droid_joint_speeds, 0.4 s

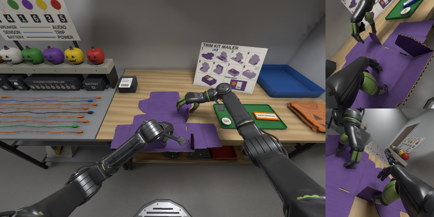R joints 51 21 -29 53 94 -81 -78, 579 -116 67, 5 41 -91, 8 91 41, 52, tips 14 12 125, 24 80 126, 6 79 125, -10 40 66, -22 39 60. L joints 29 12 -50 111 13 -87 34, 424 -20 17, -3 -2 -100, -92 39 2, 44, tips 16 -18 124, 23 -77 125, 6 -76 124, -10 -40 66, -21 -39 59. Torso joints 404. Base. Head 0 46. Camera 100 0 574, 69 0 -72, 1 -100 0

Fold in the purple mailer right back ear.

[0.24, -0.30, -0.50, -0.01, -0.57, 0.01, 0.39, 0.49, 0.003, 0.004, -0.003, 0.000, 0.000, 0.000, 0.000, 0.000, 0.000, 0.000, 0.000, 0.000, 0.000, 0.000, 0.000, 0.00, 0.00, 0.00, 0.00, 0.00, 0.00, 0.00, 0.44, -0.001, 0.008, 0.000, 0.000, -0.007, 0.000, 0.000, -0.005, 0.000, 0.000, 0.000, 0.000, 0.000, 0.000, 0.000, 0.000, 0.000, 0.000, 0.000, 0.00, 0.00]
